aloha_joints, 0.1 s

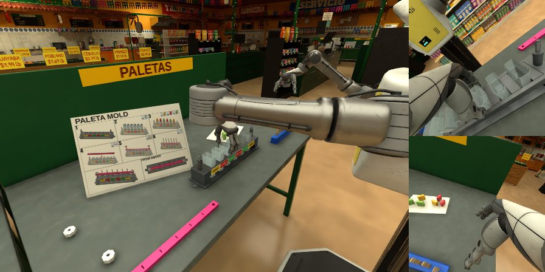R joints 19 67 14 109 77 -89 33, 577 -504 1025, -4 34 -94, 99 -8 -7, 104, tips 9 -10 133, 26 112 135, 7 113 135, -11 43 72. L joints 83 39 -77 87 124 -100 -115, 570 108 893, 0 -1 -100, 100 -1 0, 49, tips 13 -16 134, 26 -81 135, 7 -81 135, -11 -47 60. Torso joints 661. Base. Camera 122 742 1328, 60 -67 -44, -75 -67 -1
[1.455, 0.677, -1.348, 1.524, 2.165, -1.748, -2.004, 0.47, 0.013, -0.016, 0.134, 0.026, -0.081, 0.135, 0.007, -0.081, 0.135, -0.011, -0.047, 0.060, 0.333, 1.169, 0.236, 1.900, 1.351, -1.550, 0.584, 1.00, 0.009, -0.010, 0.133, 0.026, 0.112, 0.135, 0.007, 0.113, 0.135, -0.011, 0.043, 0.072, 0.661, 0.000, 0.000, 0.000]

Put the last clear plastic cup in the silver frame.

[1.455, 0.678, -1.347, 1.525, 2.166, -1.748, -2.004, 0.33, 0.012, -0.029, 0.132, 0.026, -0.076, 0.135, 0.007, -0.074, 0.133, -0.011, -0.046, 0.060, 0.518, 1.103, -0.007, 1.835, 1.257, -1.498, 0.637, 1.00, 0.009, -0.010, 0.133, 0.026, 0.112, 0.135, 0.007, 0.113, 0.135, -0.011, 0.044, 0.072, 0.661, 0.000, 0.000, 0.000]
